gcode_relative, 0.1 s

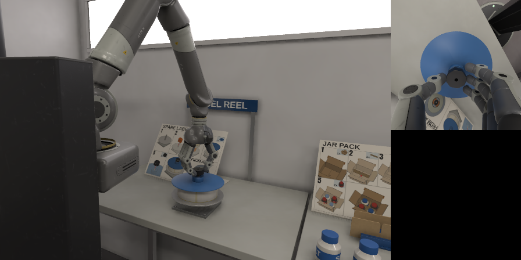R 433 -203 162, 0 0 -100, -58 81 0, 43, tips 0 -33 176, 30 28 177, 0 33 178, -30 29 177. Base. Camera -520 -443 484, 95 25 -17, 26 -96 2

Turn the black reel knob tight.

G91 G1 X0.0 Y0.0 Z0.0 A0.0 B0.0 C-6.0 S27.7
M100 (thumb) 0.0 1.1 0.0
